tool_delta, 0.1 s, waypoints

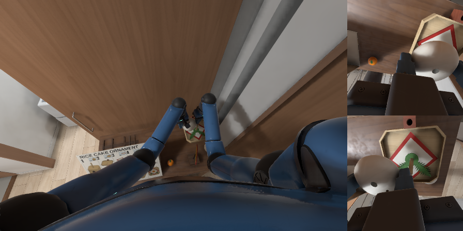R 159 760 421, -12 99 -4, 95 13 28, 0. L 46 761 387, 8 100 -6, 95 -6 29, 0. Base. Camera 956, 0 85 52, 100 0 0

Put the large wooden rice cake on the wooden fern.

R496549485500498483501 L478560496497501484500 B500500500
